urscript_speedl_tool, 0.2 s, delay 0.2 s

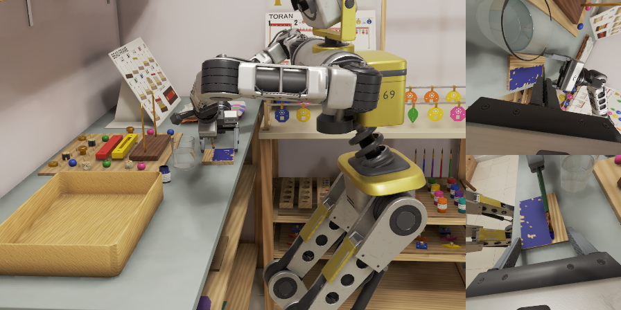R -63 574 1851, -3 67 -74, -100 0 3, 89. L -82 498 1759, 2 65 76, 2 -76 65, 5. Base. Camera 591, -1 31 95, 100 4 0

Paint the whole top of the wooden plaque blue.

speedl(in_tool([0.000, 0.000, 0.000, 0.00, 0.00, 0.00]), a=5) # right
rq_move(72) # right
speedl(in_tool([0.000, -0.019, -0.017, 0.00, 0.00, 0.00]), a=5) # left
rq_move(255) # left
set_base([0.000, 0.000, 0.00])
